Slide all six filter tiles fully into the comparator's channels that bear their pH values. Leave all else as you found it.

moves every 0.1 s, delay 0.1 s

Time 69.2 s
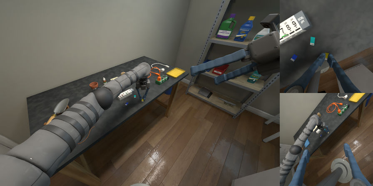C540 R557547328454573550589541522124e644553266 L505639396500600500600500509008e458572327

hold
L500505500
L501509500500499500500
L501511500
L500509500
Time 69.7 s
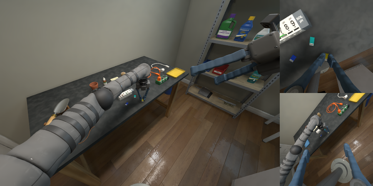C540 R557547328454573550589541522124e644553266 L505641396500600500600500509008e459573326

L500508500
L500507500500499500500
L498507496500492500500
L495506491500484500500
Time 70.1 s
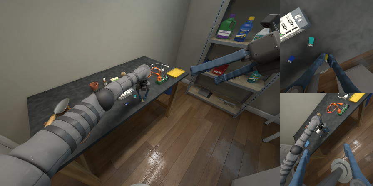C540 R557547328454573550589541522124e644553267 L505643396500600500599500510008e460573326

L491506486500479500500
L489506482499477500500
L490507480499477500500
L493507479499477500500
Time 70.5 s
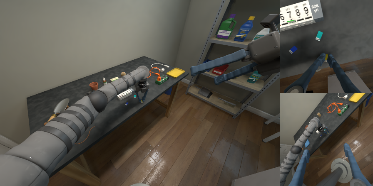C540 R557547328454573550589541522124e644553266 L502642392500600501594500535008e451577327

L499507479499477500500
L504507480498477500500
L508507482498477500500
L509506485498478500500
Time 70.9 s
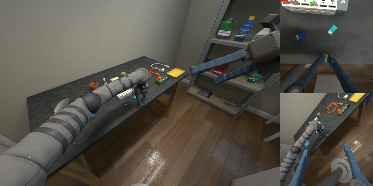C540 R557547328454573550589541522124e644553266 L502642385500600501580499560008e442580327

L507505490499485500500
L504503493
hold
hold
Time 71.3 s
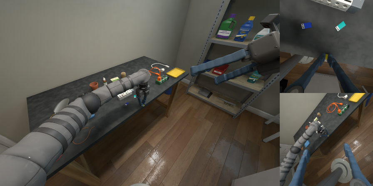C540 R557547328454573550589541522124e644553266 L504642382500600501569499572008e442580327

hold
L502503498
L503503496
L504503496499501500500
L503503496
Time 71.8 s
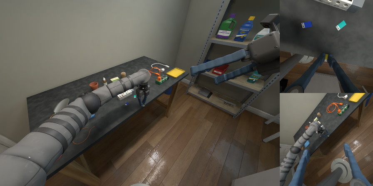C540 R557547328454573550589541522124e644553266 L505642382500600501569499572008e442580327

hold
L502502498
L501499499
L501495499500500500505
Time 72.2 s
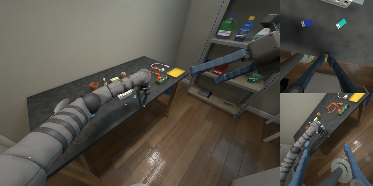C540 R557547328454573550589541522124e644553266 L506642381500600500570500572008e442580327

L500491499
L500489500500504500500
L500492500500523500500
L500496500500544500500
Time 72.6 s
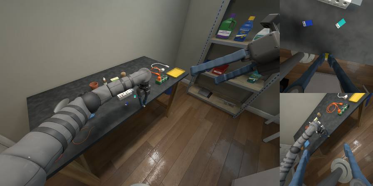C540 R557547328454573550589541522124e644553266 L506640381500600500571500571013e442579327

L500499500500559500500
L500500500500561501500
L501498500501545503500
L502496499504527506500
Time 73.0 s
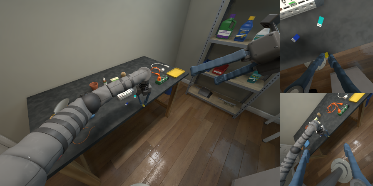C540 R557547328454573550589541522124e644553266 L506639381500600500599500516013e442580327

L502494499507515508500
L503493498509512510500
L503493498510512512500
L504492497511512513500
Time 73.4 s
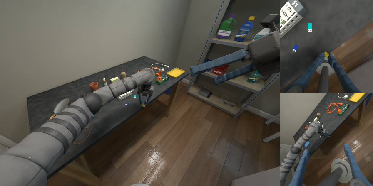C540 R557547328454573550589541522124e644553266 L506637381492599509599509489013e444580327

L505493496512512514500
L506494496512513514500
L506496496512513514500
L506498496512513514500
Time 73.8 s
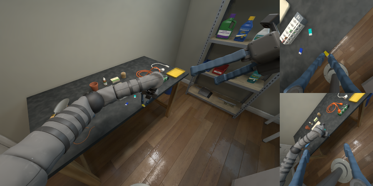C540 R557547328454573550589541522124e644553266 L508635379478594525593528476013e447578327

L506499496513512514500
L507500496513512514500
L507501496513512514500
L506503496513512514500
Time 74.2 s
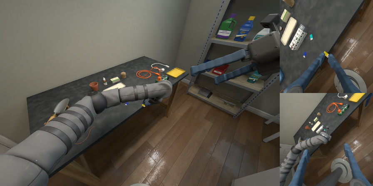C540 R557547328454573550589541522124e644553266 L511634378468584544582548468013e451578326

L506504497512511515500
L506505497512511515500
L504505498513511515500
L503506498513511515500
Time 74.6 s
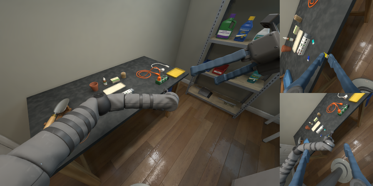C540 R557547328454573550589541522124e644553266 L513635377462569561567567466013e456580325

L502506499513510515500
L502506500513509516500
L501507500513509516500
L500507501513508517500
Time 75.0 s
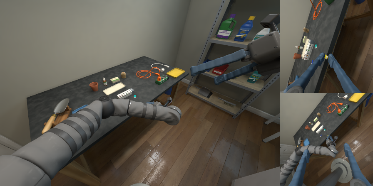C540 R557547328454573550589541522124e644553266 L514637376459550576548583471013e460584323

L500506501513508516500
L499506501513508516500
L499506501513508516500e509509494
L499505502513508517500e509508494
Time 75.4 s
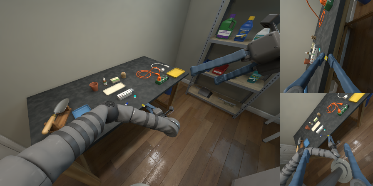C540 R557547328454573550589541522124e644553266 L513640377459528587527594482013e464588320

L499504502512507516500
L499504501510507514500
L499503501508505510500e499513494
L499502501505503507500e496512495
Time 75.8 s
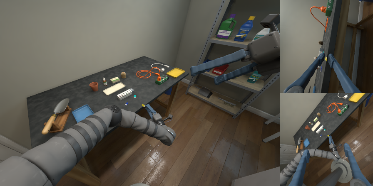C540 R557547328454573550589541522124e644553266 L513642377464507593507600495013e467591318

L499502500
L499501500501501502500
hold
hold
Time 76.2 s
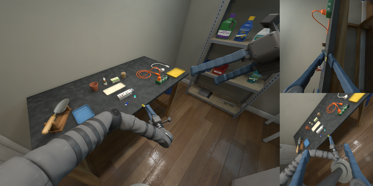C540 R557547328454573550589541522124e644553266 L513642377466500594500600500013e466595316

hold
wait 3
L498500503
L495500506e495501501
L493500508e492502502
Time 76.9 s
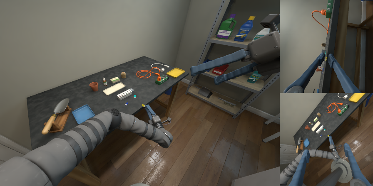C540 R557547328454573550589541522124e644553266 L513642377467500594500600500013e466595317

L493500508e492503501
L495500506
hold
L498500502
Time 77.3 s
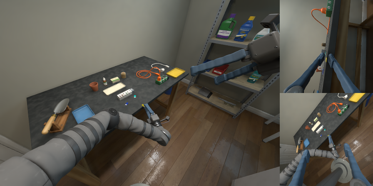C540 R557547328454573550589541522124e644553266 L510642380467500594500600500013e463595317

hold
hold
L499500501500500500487
hold
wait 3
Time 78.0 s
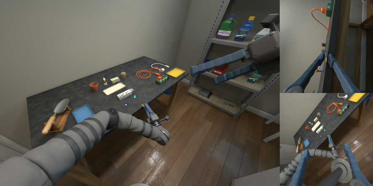C540 R557547328454573550589541522124e644553266 L510642381467500594500600500013e463595317

L500500500
hold
hold
L500499500
L501495499
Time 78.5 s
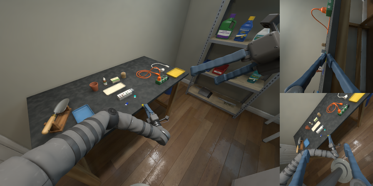C540 R557547328454573550589541522124e644553266 L510642381467500594500600500000e463595317

L499492500497500497500
L497490502493500493500
L493489505489501489500
L489488507486501487500
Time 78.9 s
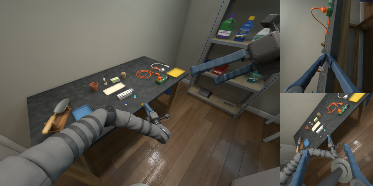C540 R557547328454573550589541522124e644553266 L509640381467507594505600495000e460593319

L485486508484501486500e466465519
L483485510483500485500e463462518
L481485512483500485500e460461515
L479486513483500485500e456463511
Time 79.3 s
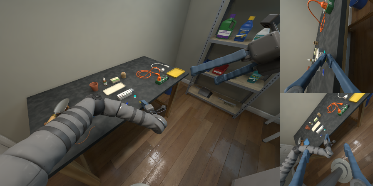C540 R557547328454573550589541522124e644553266 L504635384472531591522594475000e448581326

L477485514483501485500e452465507
L475485514483501484500e450467503
L474485515483501484500
L474486515483501484500
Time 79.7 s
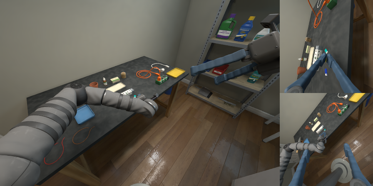C540 R557547328454573550589541522124e644553266 L495629389481554582539581456000e432569329

L474487516483501485500
L474488516483501485500
L474489516483500485500
L474490516483500484500
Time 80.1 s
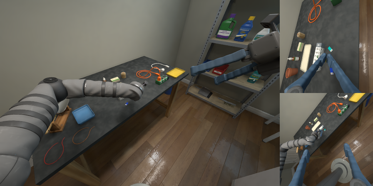C540 R557547328454573550589541522124e644553266 L486625395493572569552562441000e414561327

L475492515483501484500
L476494515484501484500
L478497513484501485500
L481499512484500485500
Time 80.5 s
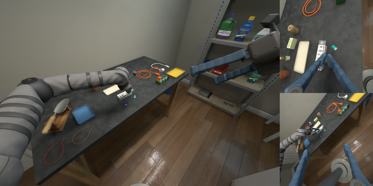C540 R557547328454573550589541522124e644553266 L477622400509585552561537430000e402558322

L483502511483500485500
L486505509483500485500
L489506507486500487500
L492506506490500491500
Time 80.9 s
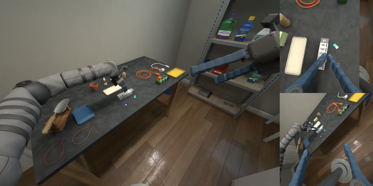C540 R557547328454573550589541522124e644553266 L471623404525591533566509425000e399560321

L495507504494500495500
L498506502
L499505501
L500504500
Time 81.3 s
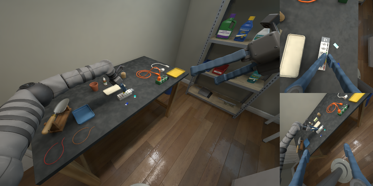C540 R557547328454573550589541522124e644553266 L469625406531591527566500425000e400563321

L500504500
hold
hold
L499501500
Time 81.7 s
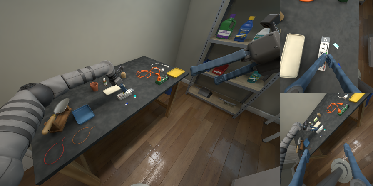C540 R557547328454573550589541522124e644553266 L469626406531591527566500425000e400564321

hold
hold
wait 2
L502503501499501499500
L503505502
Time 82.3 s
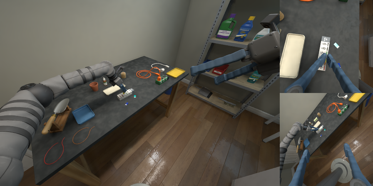C540 R557547328454573550589541522124e644553266 L469627406531591527566500425000e400564321

L503506502499501499500
L502505501
hold
L501503500
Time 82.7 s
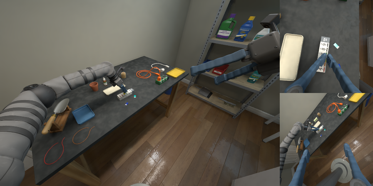C540 R557547328454573550589541522124e644553266 L470629406532591525565498424000e401565321

L501502501
L501503501
L500503501
L500504500
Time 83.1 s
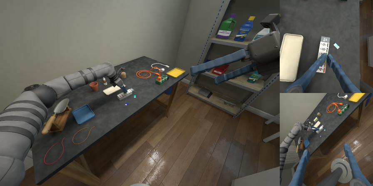C540 R557547328454573550589541522124e644553266 L470629406532591525565498424000e401565322

hold
hold
hold
L500502500
L500504500
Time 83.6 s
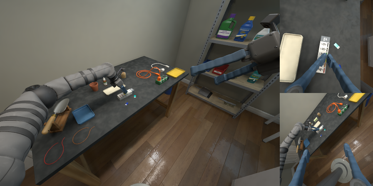C540 R557547328454573550589541522124e644553266 L470630406532591525565498424000e402566321

L500506500
L500506500
L500505500
L500504500
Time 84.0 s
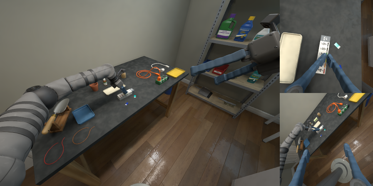C540 R557547328454573550589541522124e644553266 L470632406532591525565498424000e402567321

hold
L500501500500500500510
L500500500500500500503
L500499500
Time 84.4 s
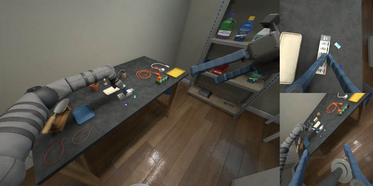C540 R557547328454573550589541522124e644553266 L470633406532591525565498424000e402567321

L500495500
L500490500
L500487500
L500488500501504501500e499491501
